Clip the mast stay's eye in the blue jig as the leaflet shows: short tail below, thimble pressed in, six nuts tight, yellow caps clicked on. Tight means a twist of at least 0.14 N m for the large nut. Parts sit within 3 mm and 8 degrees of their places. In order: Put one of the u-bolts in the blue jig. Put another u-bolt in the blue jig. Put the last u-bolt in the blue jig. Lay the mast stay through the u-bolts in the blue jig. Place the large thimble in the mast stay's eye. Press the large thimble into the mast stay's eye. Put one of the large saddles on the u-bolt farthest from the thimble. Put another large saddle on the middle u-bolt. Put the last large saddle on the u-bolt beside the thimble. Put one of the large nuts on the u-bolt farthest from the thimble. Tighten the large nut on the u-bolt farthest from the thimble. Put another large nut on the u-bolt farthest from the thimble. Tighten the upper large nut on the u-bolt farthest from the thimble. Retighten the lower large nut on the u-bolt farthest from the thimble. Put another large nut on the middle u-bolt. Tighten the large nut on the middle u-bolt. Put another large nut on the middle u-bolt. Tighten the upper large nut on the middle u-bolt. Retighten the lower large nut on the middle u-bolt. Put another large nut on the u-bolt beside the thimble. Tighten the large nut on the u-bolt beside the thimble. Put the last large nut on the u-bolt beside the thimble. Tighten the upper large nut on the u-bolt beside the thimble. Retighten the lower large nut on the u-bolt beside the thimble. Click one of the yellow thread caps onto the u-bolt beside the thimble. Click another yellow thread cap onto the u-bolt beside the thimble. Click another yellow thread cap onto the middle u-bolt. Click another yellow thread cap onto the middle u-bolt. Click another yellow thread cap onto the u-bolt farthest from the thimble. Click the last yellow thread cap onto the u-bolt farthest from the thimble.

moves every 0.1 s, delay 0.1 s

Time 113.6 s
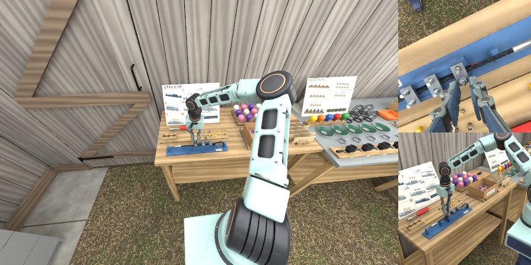C547 R495663389500600500401500487018e559554341

R497500498500447500500e509514503
R498500497500447500500
R498500497501449499500e506511502
R498500498500468499500
R499501500500493500491
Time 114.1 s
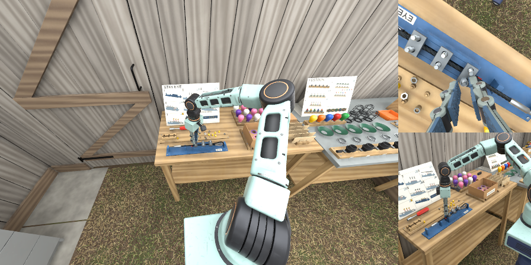C547 R493662388500600500453500412018e562560343

R501501502500521500500
R503500502500543500500e495490498
R502499503500552501500
R503499502500554501500e494488497
R503499501500554500496
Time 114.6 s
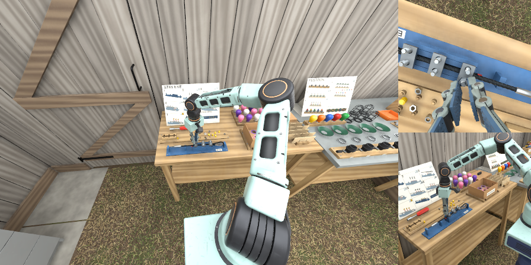C547 R494663389500600500411500454013e560556342

R503499501500553500504e492487496
R504499500500554500500
R503500499500552501500e492487496
R503499499500553501500
R503499498500550500500e490486495
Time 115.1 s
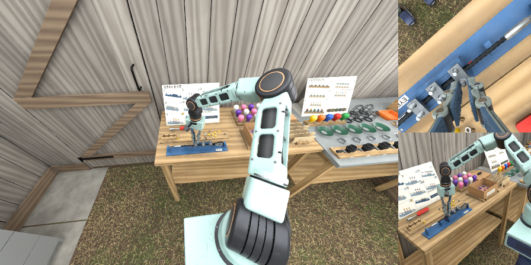C547 R496663388500600500414500550012e555548339

R502499499500532500500
hold
hold
R500499501500500500500
R500499501500497500510
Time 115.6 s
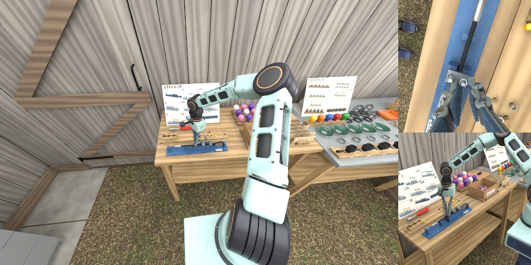C547 R497663388500600500438500579012e553546339

R499499501500478500505
R498500501500457500500e509511504
R497501502501448499500
R496501502501447499500e510515505
R496500500500447500500e511517505
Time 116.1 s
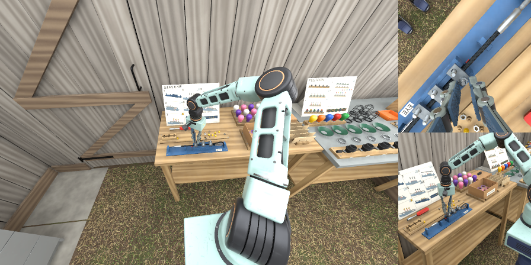C547 R496663389500600500404500527018e557551341

R497500499500447500500e509515504
R497500499500447499500
R496500498500446499500e507514504
R497500497500446500500e508513503
R498501497500451500500
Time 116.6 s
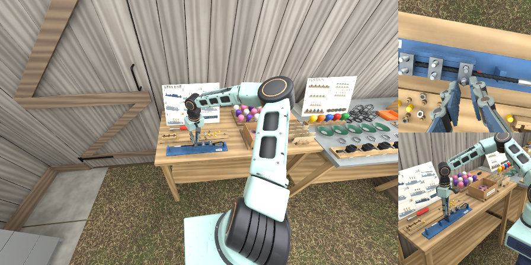C547 R494663388500600500426500433018e562559342

R498501498500469500500
R499500500500493500491e503503500
R501500501500521500500
R502500502500543500500e494492499
R503500503500552500500
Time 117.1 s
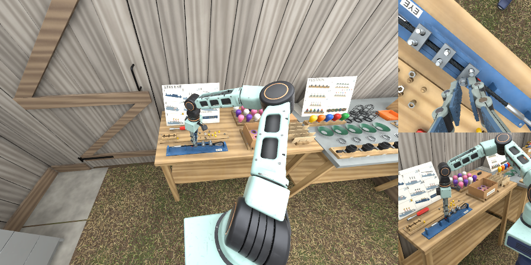C547 R493663388500600500444500417013e562559342

R503500502500553500500e493488497
R504500501500553500500
R504500501500554501500e493487496
R503500500500553500500e493487496
R503500499500553500500
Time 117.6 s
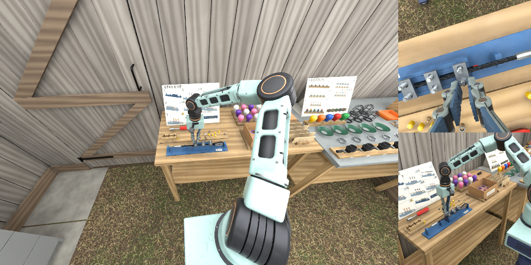C547 R496663389500600500401500513012e557551341

R503500498500553500500
R503500498500550501500e491487495
R501500499500531500500
R500500500500507500510
R499500502500479500505
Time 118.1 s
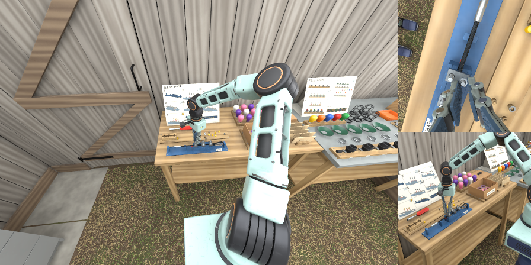C547 R497663388500600500438500578012e553546339

R498500502500457500500e510513505
R497500502500448500500
R496500501500446500500e511516505
R497500500501447499500e510515504
R497500500501447499500
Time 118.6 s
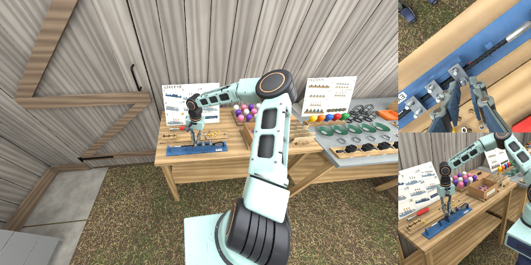C547 R496663389500600500400500507018e559553341

R496500499500446500500e507513504
R496500499500447500500e508514504
R498501498500447499500e507513503
R498500497500450499500
R498500498500468500500
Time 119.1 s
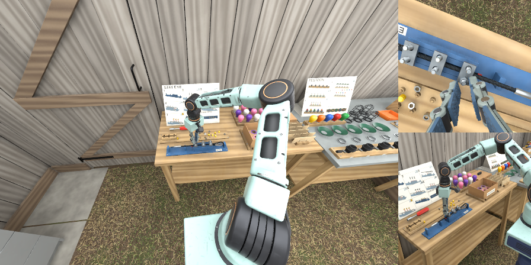C547 R494663388500600500440500420018e562560343

R499500499500492500491
R501501501500521500500e499497499
R502500502500543500500
R503500503500552500500e495490498
R503500503500553500500
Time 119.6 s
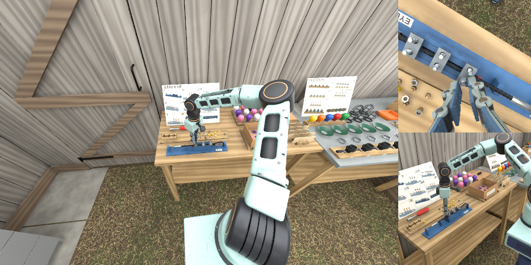C547 R494663388500600500429500430013e561558342

R504500502500555501496
R504500501500554501504e494487495
R503500500500553500500e494489496
R503500499500552500500
R503500499500552500500
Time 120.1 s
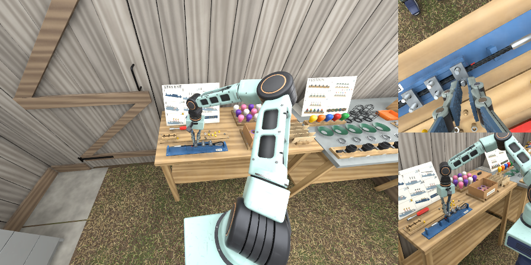C547 R496663389500600500403500523012e557552341

R503500498500550500500e490486495
R501500499500532500500
hold
hold
hold
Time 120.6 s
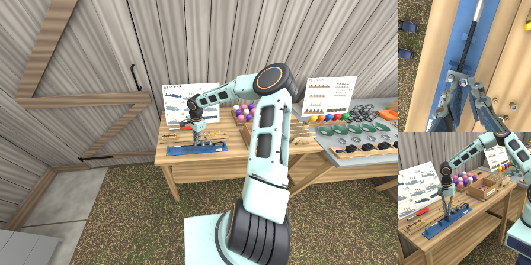C547 R497663388500600500439500579012e553546339

R499499502501478500510
R497499502501455500505e510512504
R497500502500447500500
R497501502500446500500e511516505
R497500501500447499500
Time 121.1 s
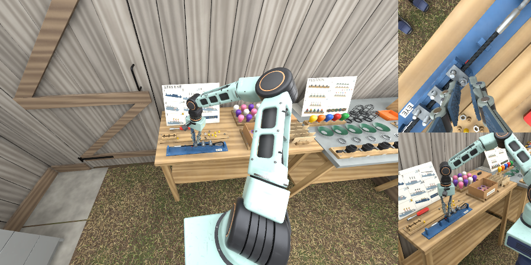C547 R496663389500600500404500527018e558552341

R497500499500447499500e508514504
R496500498500446500500
R497500498500446500500e508514503
R497500498500448500500
R497501497501450500500e506512503
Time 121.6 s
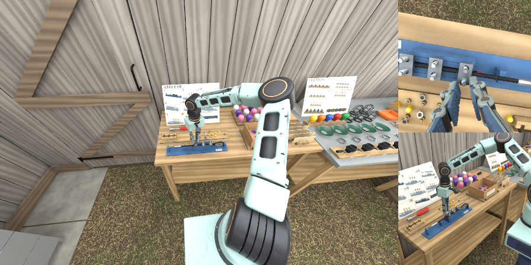C547 R494662388500600500426500433018e562559342

R499503498501468500500
R500504499
hold
hold
hold
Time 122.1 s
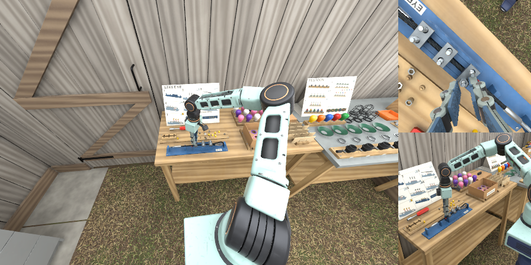C546 R493663388500600500456500410018e563561343

R500501500
R500499500500504500491
R501499502500523500500
R502499503500543500500e494492499
R502499503500552500500
R503500502499554500500e494488497
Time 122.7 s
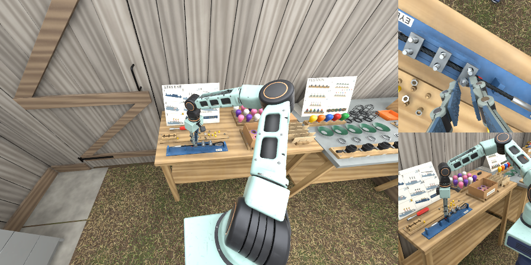C547 R494663388500600500422500438018e560557342

R503500501500552501500
R504500501500553501500e494487496
R504500500500553500500e494488496
R504500499500554500500e492487496
R503500498500553500500e491485495
